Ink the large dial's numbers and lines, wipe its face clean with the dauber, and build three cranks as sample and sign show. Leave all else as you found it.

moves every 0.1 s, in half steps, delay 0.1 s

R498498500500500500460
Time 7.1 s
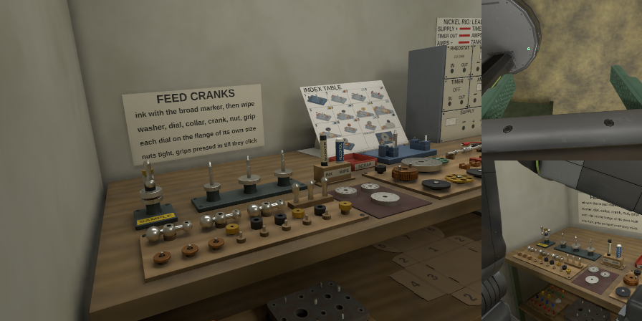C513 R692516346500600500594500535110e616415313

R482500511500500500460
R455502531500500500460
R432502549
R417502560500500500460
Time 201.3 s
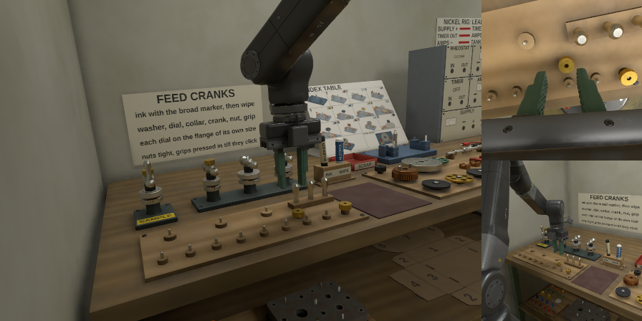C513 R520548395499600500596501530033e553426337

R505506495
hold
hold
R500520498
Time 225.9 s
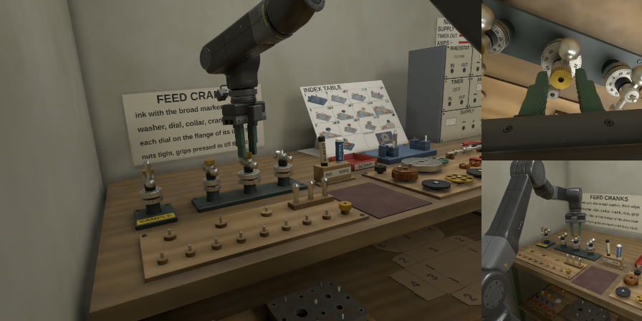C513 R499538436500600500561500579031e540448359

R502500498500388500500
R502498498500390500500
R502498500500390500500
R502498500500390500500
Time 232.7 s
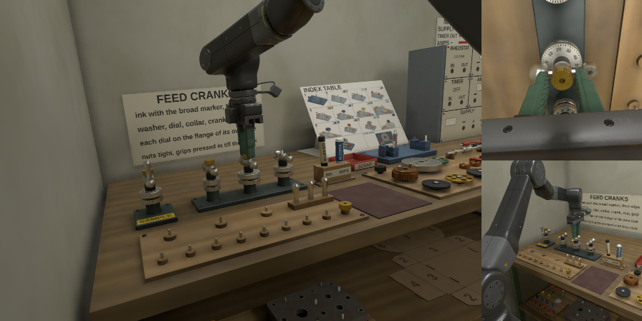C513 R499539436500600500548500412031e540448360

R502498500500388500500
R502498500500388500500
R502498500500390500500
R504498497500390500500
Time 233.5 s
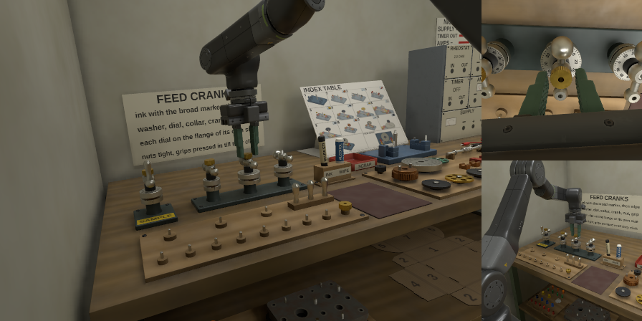C513 R499539436500600500582500557031e540448359

R502498498500390500500
R502498498500388500500
R502498498500388500500
R502498500500390500500
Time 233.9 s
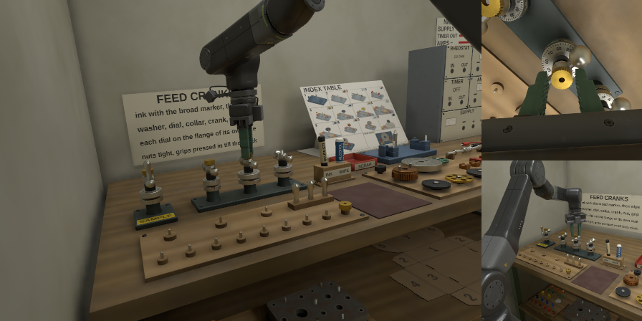C513 R499539436500600500513500599031e540448359

R502498500500390500500
R502498498500388500500
R502498498500388500500
R502498498500390500500
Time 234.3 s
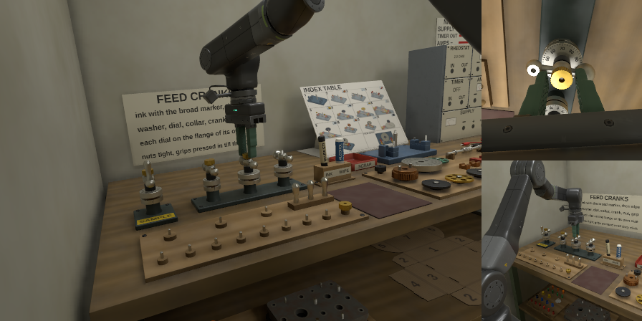C513 R498539436500600500435500576031e540448360

R502498500500390500500
R502498500500390500500
R504498499500390500500
R502498498500396502500
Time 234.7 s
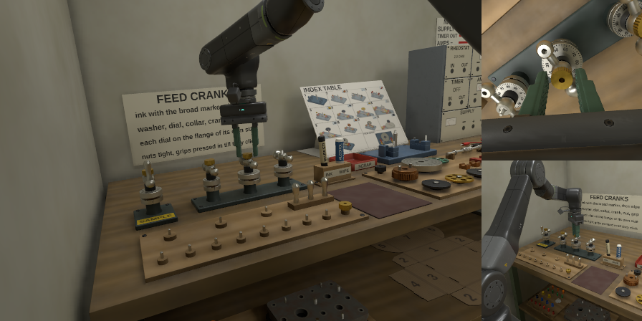C513 R498539436500600500400500504031e540448360

R502498498500434502500
hold
hold
R502498500500500500483
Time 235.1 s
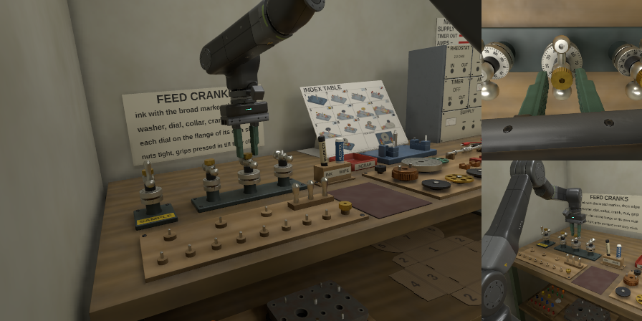C513 R499539436500600500410500456031e540448359

hold
hold
hold
hold
hold
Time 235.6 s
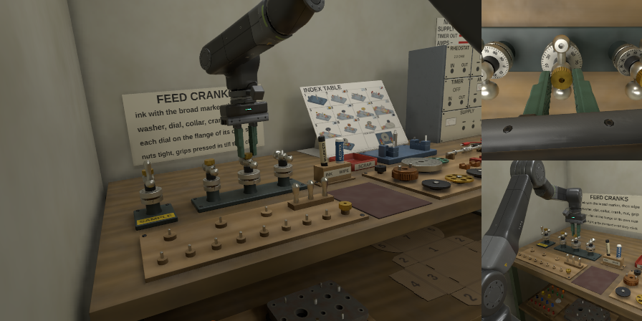C513 R498539436500600500410500456024e540448360

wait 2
R504498497500544500500
R504498497500588500500
R504498497500604500500
R504498499500604500500
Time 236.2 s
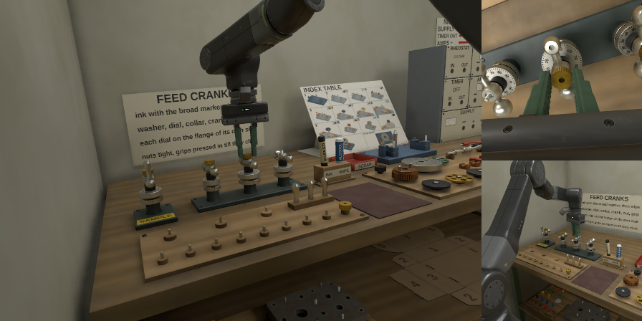C513 R498539436500600500400500495024e540448359

R504498499500606500500
R504498499500606500500
R504498497500604500500
R504498497500604500500
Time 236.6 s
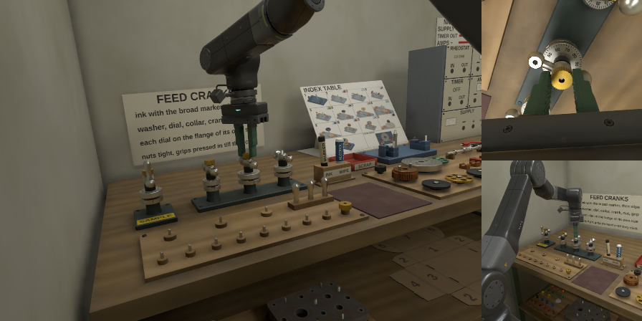C513 R498539436500600500426500568024e540448359

R504498497500606500500
R504498499500606500500
R504498499500604500500
R504498499500604500500
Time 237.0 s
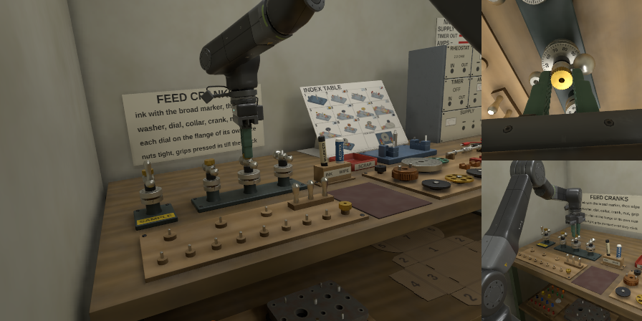C513 R498539436500600500496500600024e540448359

R504498499500604500500
R504498499500604500500
R504498497500606500500
R504498497500604500500
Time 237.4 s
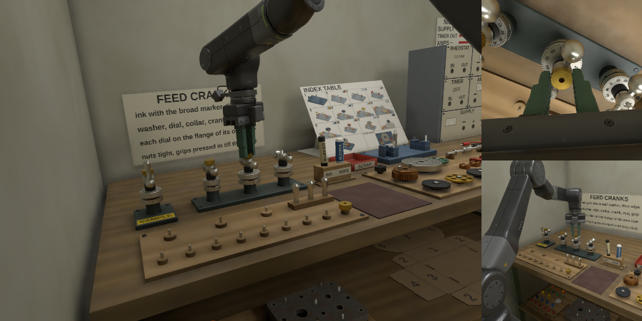C513 R498539436500600500568500573024e540448359

R504498499500594500500
R504498499500584500500
R504498499500582500500
R504498499500580500500
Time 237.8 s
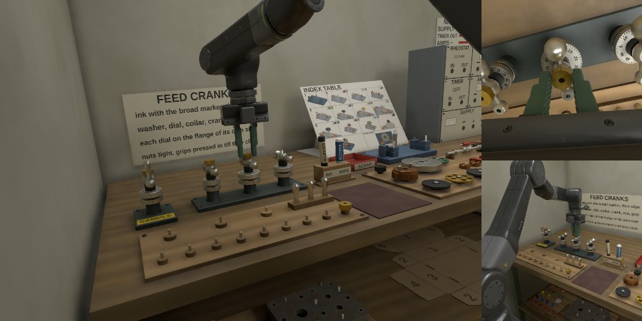C513 R498539436500600500599500514024e540448359

R504498499500580500500
R504498499500582500500
R504498499500582500500
R504498497500576500500
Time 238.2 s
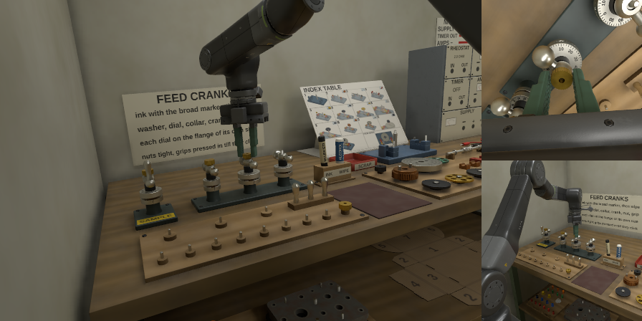C513 R498539436500600500590500456024e540448360

R502498498500548500500
hold
R504498497500504500500
hold
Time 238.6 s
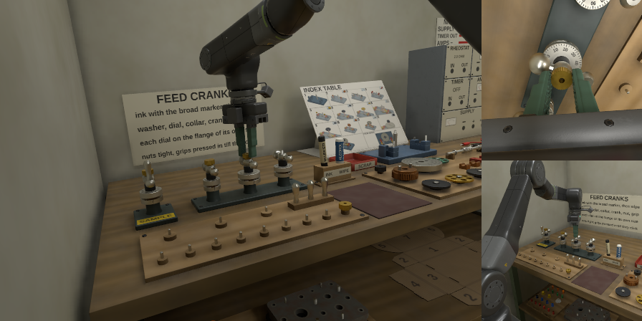C513 R498539436500600500574500432024e540448360

R504498497500502500510
hold
R504498497500500500500
hold
R502496500
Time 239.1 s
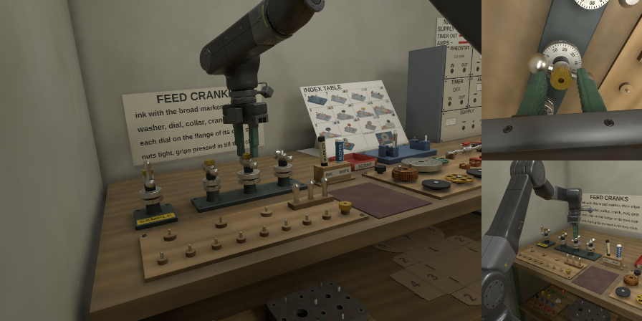C513 R499539436500600500573500432034e540448359

R500488500
R504478497500498500500
R519472482500484500500
R535476469500470500500
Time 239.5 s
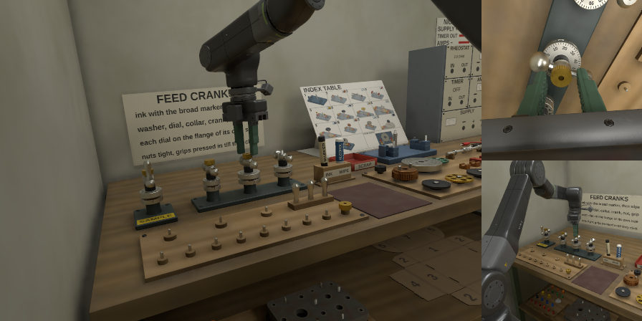C513 R499537436500600500574500432034e540447359

R549488457500462500500
R558504449500460500500
R561514446500462500500
R561518446500462500500
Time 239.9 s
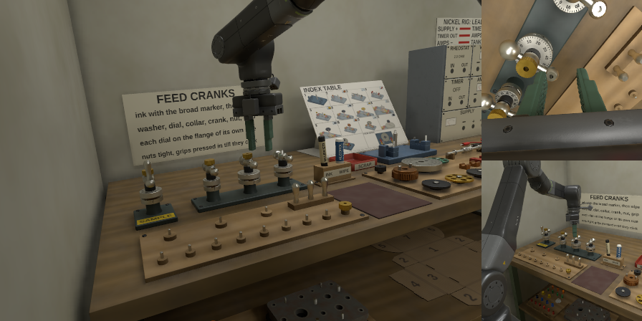C513 R508535428500600500589500454034e547438352

R559520447500462500500
R559520447500462500500
R559522447500462500500
R559522447500462500500
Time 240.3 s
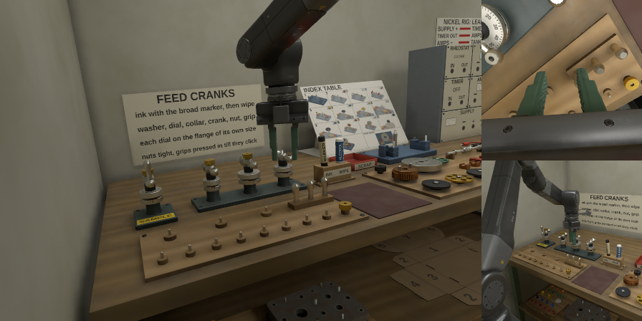C513 R521539416500600500598500481034e554430345

R559522447500462498500
R557522447500462498500
R557522447500462500500
R558522449498464500500
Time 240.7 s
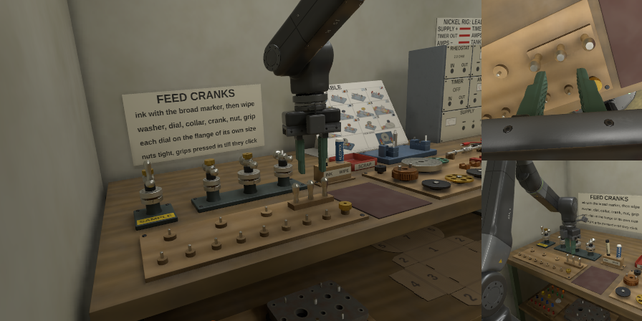C513 R534544405500600500599500510034e560425340

R553520454500466500500
R544518462500472500500
R526508475500484500500
R508502490
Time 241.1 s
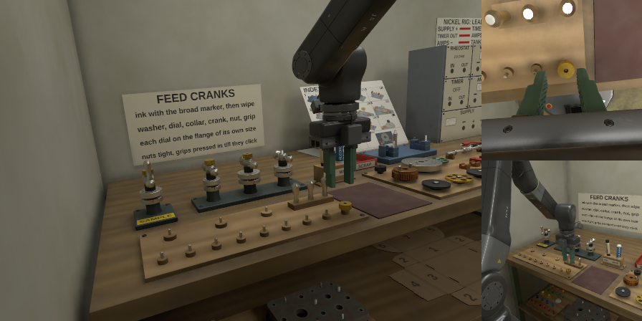C513 R545549395500600500594500535034e565422336

hold
hold
R502498500
hold
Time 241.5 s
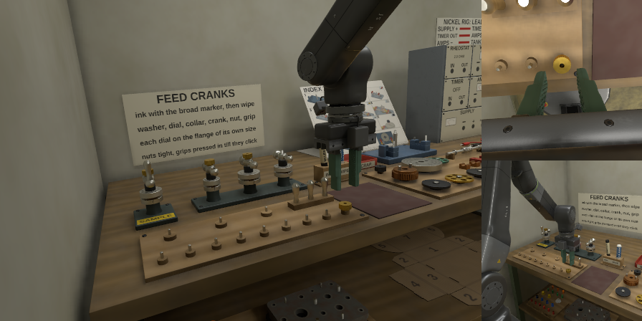C513 R546550394500600500593500537034e565422335

R502514498
R502542498
R502552500
R500540500
R500520498
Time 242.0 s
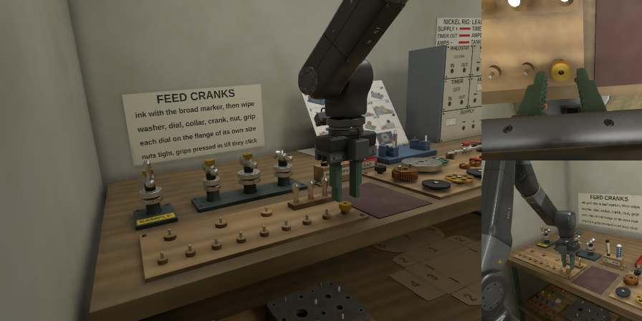C513 R546557394500600500593500537034e562425340

R502508498
hold
hold
R500498498500500500481
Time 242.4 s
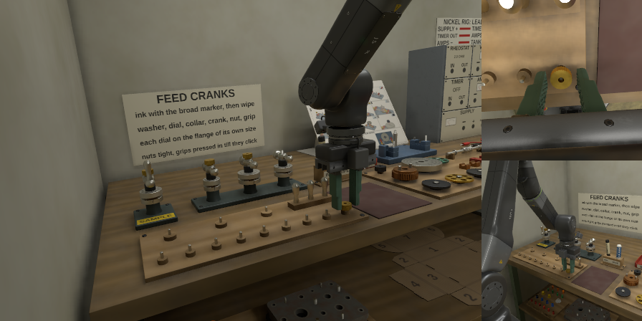C513 R546560394500600500593500537034e561426342

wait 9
R502500498
hold
hold
R500486498
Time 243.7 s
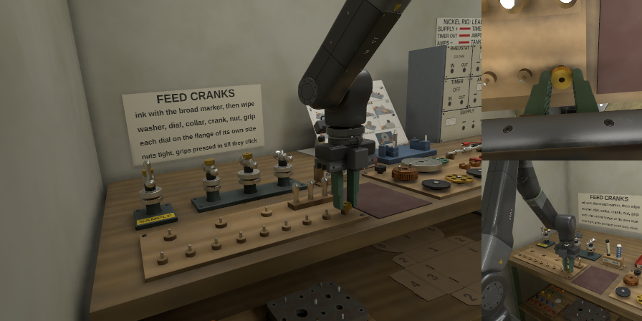C513 R546560394500600500593500537023e561426342

R500470500500496500500
R494454513500484500500
R487444529500470500500
R481448542500464500500
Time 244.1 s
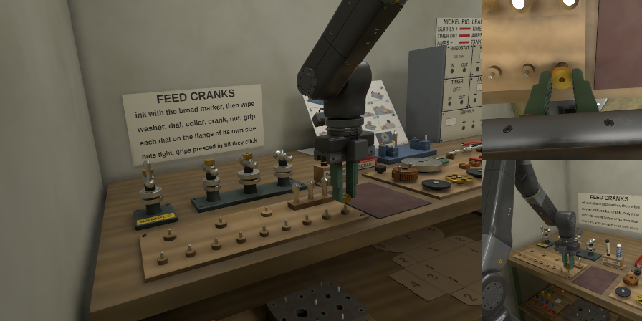C513 R545554395500600500591500541023e563424339

R475454551500462500500
R472462558500462500500
R470468560500462500500
R469474563500464500500
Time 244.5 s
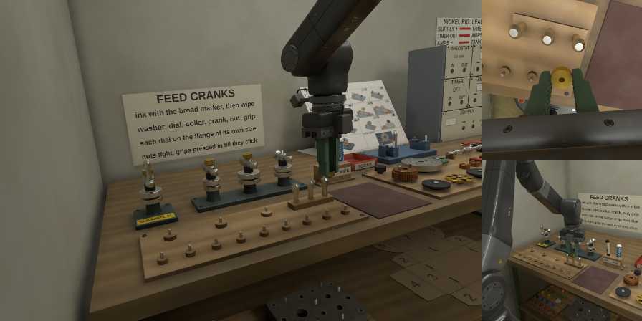C513 R540544406500600500576500565023e563425340

R469476565502464500500
R469476567502462500500
R469476565500462500500
R469476565500464502500
